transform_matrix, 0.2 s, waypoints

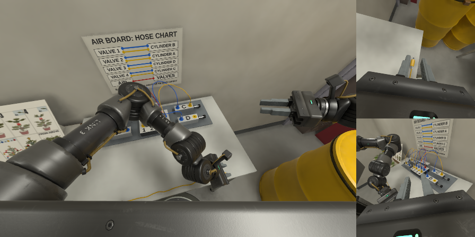R 408 -286 343, 33 90 -27, 94 -34 0, 28. L 271 -201 94, 18 -69 -71, -97 -25 0, 28. Base. Head 0 53. Camera 125 0 648, 61 0 -80, 0 -100 0
right matrix: 0.096 0.940 0.329 0.408 0.254 -0.342 0.905 -0.286 0.962 -0.003 -0.272 0.343; gripper: 0.028
left matrix: 0.175 -0.969 0.175 0.271 -0.685 -0.248 -0.685 -0.201 0.707 -0.001 -0.707 0.094; gripper: 0.028
base: 0.000 0.000 0.000
head: 0.002 0.919

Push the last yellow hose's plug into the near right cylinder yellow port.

right matrix: 0.096 0.940 0.329 0.408 0.254 -0.342 0.904 -0.286 0.962 -0.003 -0.272 0.343
left matrix: 0.175 -0.969 0.175 0.271 -0.685 -0.247 -0.685 -0.203 0.707 0.000 -0.707 0.086
